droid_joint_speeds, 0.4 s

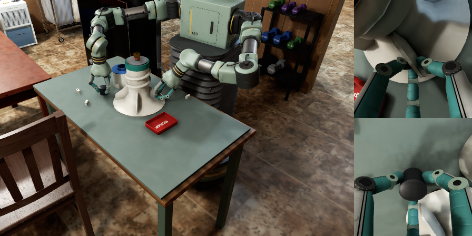R joints 81 46 -87 89 -129 105 56, 539 -287 797, 0 0 -100, -70 71 0, 34, tips 0 -25 145, 22 13 146, -21 12 145. L joints 79 27 -97 126 -154 74 -57, 433 -34 803, 33 -47 -82, -82 -57 0, 0, tips 0 14 145, 5 -2 145, -4 -2 145. Torso joints 271. Base. Camera 1353 663 1550, -67 -43 -61, -56 83 3

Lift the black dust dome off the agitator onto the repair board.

[-0.02, -0.01, 0.00, -0.02, 0.00, -0.03, 0.01, 0.87, 0.000, 0.000, 0.000, 0.003, -0.002, 0.000, 0.000, 0.000, 0.000, 0.00, 0.00, 0.00, 0.00, 0.00, 0.00, 0.00, 0.66, 0.000, 0.000, 0.000, 0.000, 0.000, 0.000, 0.000, 0.000, 0.000, 0.000, 0.000, 0.000, 0.000]
